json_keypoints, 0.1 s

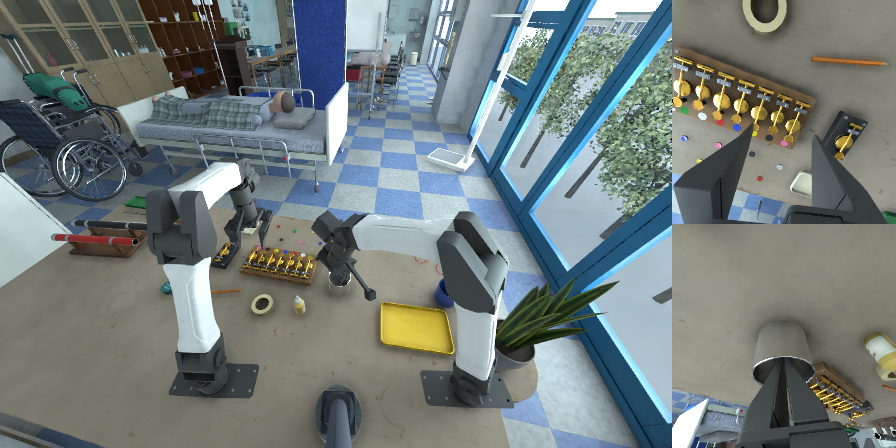R 317 0 47, 23 23 -95, -76 65 -3, 4. L 399 292 107, -6 -3 -100, 1 100 -3, 75. Camera -77 3 651, 73 2 -68, 3 -100 0
{"right": {"points": [289.7, -27.0, 160.7, 326.0, -7.6, 47.4, 308.0, 7.9, 46.8]}, "left": {"points": [406.6, 294.8, 227.0, 399.9, 339.2, 106.1, 398.6, 244.3, 108.6]}}

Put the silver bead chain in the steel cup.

{"right": {"points": [290.4, -26.2, 157.9, 326.0, -6.8, 44.4, 308.9, 7.9, 43.8]}, "left": {"points": [406.6, 294.7, 227.0, 399.9, 339.2, 106.0, 398.5, 244.2, 108.6]}}
